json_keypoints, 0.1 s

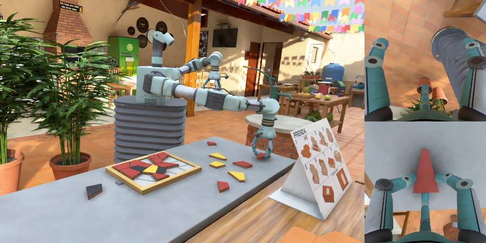R 639 -309 23, 0 0 -100, -28 96 0, 42, tips 0 -29 146, 26 15 146, -24 14 146. L 391 281 253, 0 -1 -100, 26 -97 1, 142, tips 0 82 147, 71 -41 147, -71 -41 147. Base. Camera 287 -1550 454, -5 97 -23, 100 7 6
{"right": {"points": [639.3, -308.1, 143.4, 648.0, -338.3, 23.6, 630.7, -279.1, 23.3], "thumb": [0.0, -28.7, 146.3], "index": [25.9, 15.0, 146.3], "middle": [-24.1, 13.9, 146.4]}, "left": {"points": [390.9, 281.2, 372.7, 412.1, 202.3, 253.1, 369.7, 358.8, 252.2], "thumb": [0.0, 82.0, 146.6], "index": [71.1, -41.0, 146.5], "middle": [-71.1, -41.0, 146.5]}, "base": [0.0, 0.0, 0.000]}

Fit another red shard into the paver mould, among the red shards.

{"right": {"points": [623.8, -317.4, 168.0, 630.6, -339.6, 48.0, 615.5, -295.1, 48.1], "thumb": [0.0, -23.0, 144.4], "index": [19.5, 11.4, 144.0], "middle": [-17.1, 9.5, 143.6]}, "left": {"points": [390.3, 281.2, 372.9, 411.6, 202.3, 253.3, 369.3, 358.8, 252.4]}}
